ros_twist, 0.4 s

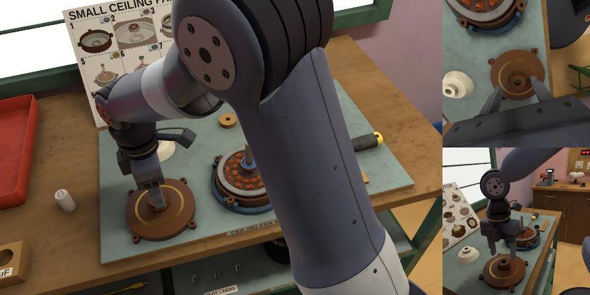R 487 107 92, 0 -1 -100, -97 26 0, 62. Base. Camera 22 190 674, 61 -31 -73, -53 -84 -8

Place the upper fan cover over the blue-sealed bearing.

twist: {linear: {x: 0.005, y: 0.012, z: -0.068}, angular: {x: 0.00, y: 0.00, z: 0.00}}
gripper: {position: 0.062}
cmd_vel: {linear: {x: 0.000, y: 0.000}, angular: {z: 0.000}}
